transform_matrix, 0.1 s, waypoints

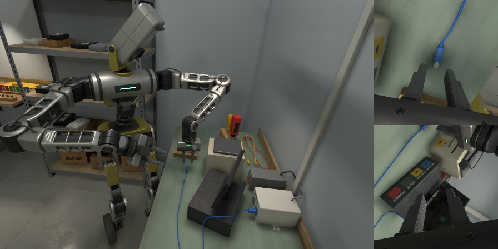R 441 18 211, 10 84 -54, -49 51 71, 33. L 335 209 56, 0 1 -100, -48 -88 0, 29. Base. Camera 1020 -239 697, -75 47 -47, 51 86 5
right matrix: -0.869 -0.485 0.097 0.441 -0.193 0.514 0.836 0.018 -0.456 0.708 -0.540 0.211; gripper: 0.033
left matrix: 0.878 -0.478 -0.002 0.335 -0.478 -0.878 0.006 0.209 -0.005 -0.005 -1.000 0.056; gripper: 0.029
base: 0.000 0.000 0.000

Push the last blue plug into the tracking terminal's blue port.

right matrix: -0.870 -0.482 0.098 0.441 -0.196 0.521 0.831 0.019 -0.452 0.704 -0.548 0.211
left matrix: 0.878 -0.478 -0.002 0.335 -0.478 -0.878 0.006 0.209 -0.004 -0.004 -1.000 0.041
